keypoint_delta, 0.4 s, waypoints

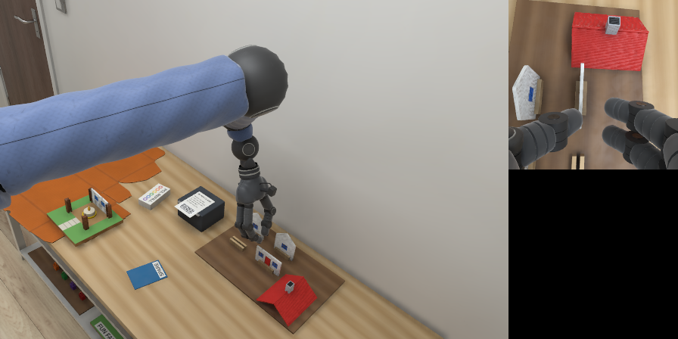R 100 883 909, 24 92 -32, -70 -7 -72, 20, tips 0 -22 176, 15 20 178, -15 20 178. Camera 1019, 6 58 81, 100 -10 0

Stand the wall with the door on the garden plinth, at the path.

R534515487505500504499500497t500500500i500501500m500501500
